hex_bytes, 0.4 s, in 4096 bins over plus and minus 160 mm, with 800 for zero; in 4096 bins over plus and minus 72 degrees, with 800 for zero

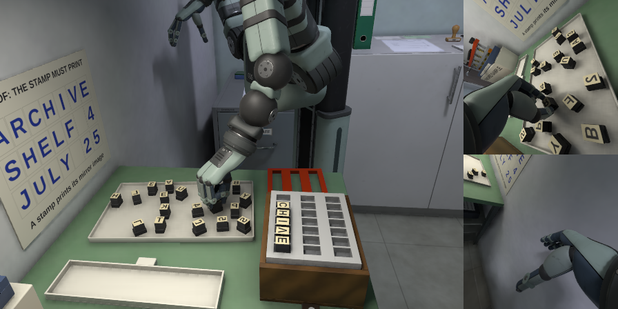R -136 175 1070, 0 100 0, -93 0 -36, 81, tips 13 -10 103, 18 89 104, 3 90 105, -11 90 102. L -51 397 551, -1 100 -1, 84 1 54, 8, tips 13 -24 104, 13 -51 105, 5 -37 62, -8 -34 55. Base. Camera 425, -2 47 88, 100 5 0

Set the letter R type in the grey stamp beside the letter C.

8008008008008008000008008008008008008008008008008008008007C97F86067FD8017AAFFF8007B47F380983B7F38017FE7C98007FF7D4800800800
